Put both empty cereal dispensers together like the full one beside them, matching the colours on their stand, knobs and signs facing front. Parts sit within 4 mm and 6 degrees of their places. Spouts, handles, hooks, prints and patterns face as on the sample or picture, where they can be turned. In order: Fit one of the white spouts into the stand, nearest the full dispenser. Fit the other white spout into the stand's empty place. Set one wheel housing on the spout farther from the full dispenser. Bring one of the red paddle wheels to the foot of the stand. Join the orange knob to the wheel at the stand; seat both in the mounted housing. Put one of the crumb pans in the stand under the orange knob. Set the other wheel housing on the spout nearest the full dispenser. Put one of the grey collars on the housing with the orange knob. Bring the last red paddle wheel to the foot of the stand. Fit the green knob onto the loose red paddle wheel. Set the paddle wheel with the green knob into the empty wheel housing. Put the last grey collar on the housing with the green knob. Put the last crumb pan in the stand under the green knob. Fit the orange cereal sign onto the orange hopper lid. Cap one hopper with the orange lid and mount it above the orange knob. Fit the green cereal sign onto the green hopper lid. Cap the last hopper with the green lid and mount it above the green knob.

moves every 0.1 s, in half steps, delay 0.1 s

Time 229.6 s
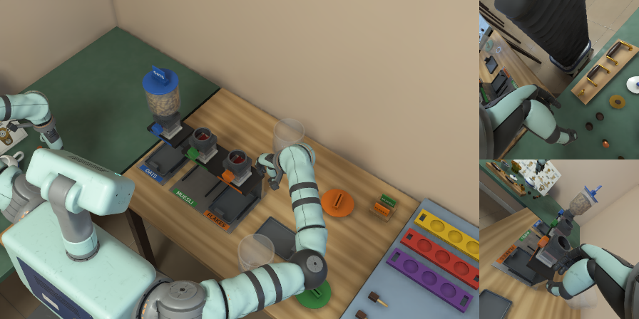C553 R525810454500600500433499575025t513521604i518558605m504559605e541774366 L353812494460584537434446552031t513491604i512431605m505463562e314727445

R560570428499488498500m500501500
R556578432497488499500t500499500
R550584440498488501500
R542590446500490500500e492534475
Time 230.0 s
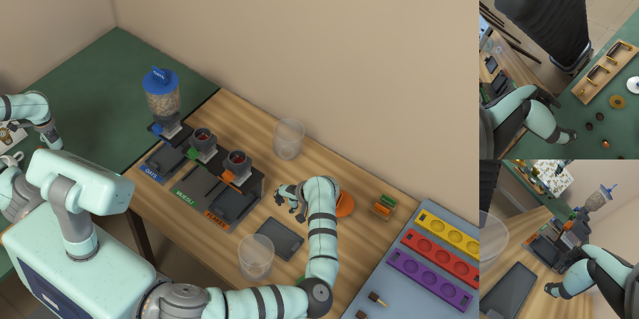C553 R538828440499600500427500568028t513519605i518560605m504560605e541782355 L353812493460584537434446552031t513491604i512431605m505463562e314727445

R530590456499490498500
R521584470499492498500
R511574481500496500500
R505558488500498500500
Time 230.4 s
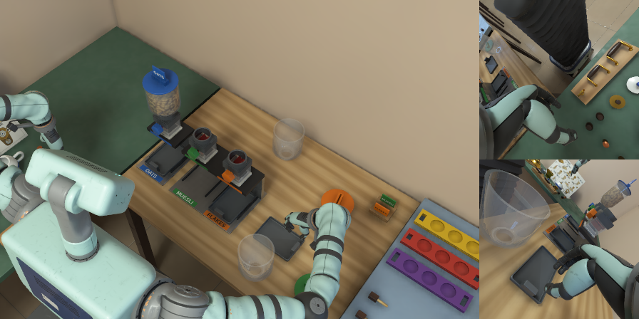C553 R543847433499600500423499563028t513519604i518560605m504560605e538790354 L353812493460584537434446552031t513491604i512431605m505463562e314727445

R502530495
hold
hold
hold
